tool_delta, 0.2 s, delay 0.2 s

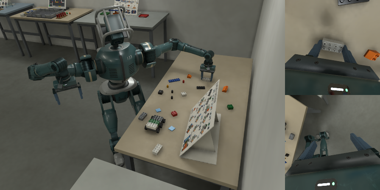R -443 691 982, 0 100 0, -94 0 -35, 110. L 450 978 1564, 0 100 0, -90 0 44, 63. Base. Camera 996, -4 58 82, 100 7 0

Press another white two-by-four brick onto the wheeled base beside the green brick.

L502501493500500500489
